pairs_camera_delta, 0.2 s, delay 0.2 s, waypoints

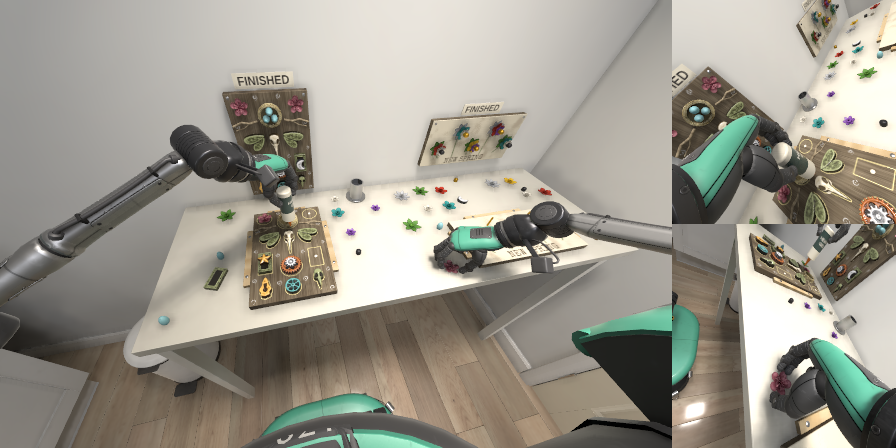R 299 107 575, -2 70 71, -91 -30 27, 34, tips 16 22 124, 24 70 125, 6 72 125, -10 40 63, -21 39 57. L -123 -66 531, 7 57 82, -46 74 -48, 28, tips 16 -26 124, 25 -68 125, 6 -69 125, -10 -43 56, -22 -42 51. Base. Head -12 42. Camera 499, 1 -69 -72

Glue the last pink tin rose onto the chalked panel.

R: position x=-1 y=+1 z=+0 rotation rx=+0.1 ry=+0.3 rz=+0.3 grip=-15 thumb thumb_x=+0 thumb_y=+4 thumb_z=-1 index index_x=+0 index_y=-1 index_z=+1 middle middle_x=+0 middle_y=-2 middle_z=-1 ring ring_x=+0 ring_y=+0 ring_z=-1 little little_x=+1 little_y=+1 little_z=-2 | L: position x=+0 y=+0 z=+0 rotation rx=-0.1 ry=+0.2 rz=+0.3 grip=-15 thumb thumb_x=+1 thumb_y=-9 thumb_z=-2 index index_x=-1 index_y=+3 index_z=-1 middle middle_x=+0 middle_y=+3 middle_z=-1 ring ring_x=+0 ring_y=+0 ring_z=+0 little little_x=+1 little_y=+1 little_z=+1 | base forward=+0 left=+0 turn_left=+0.0 | head pan=+0.0 tilt=-0.1
